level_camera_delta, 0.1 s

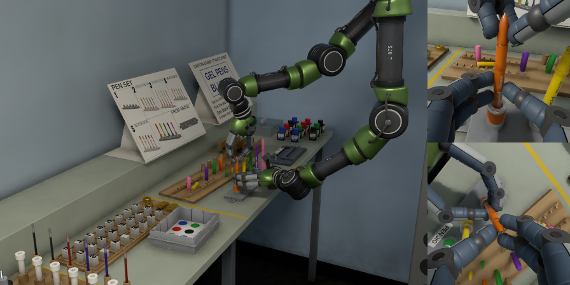R 75 554 1587, -20 98 -7, -91 -21 -37, 0, tips 0 -10 145, 12 10 147, -12 5 145. L 84 621 1578, -88 17 44, 45 0 89, 6, tips 0 12 146, 12 -12 147, -12 -12 146. Base. Camera 1545, 0 30 95, 100 0 0

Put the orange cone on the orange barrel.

R504500500499572497500t500502499i500495498m500501500 L500500500500500500494t500496499i500504498m500503499 B500500500
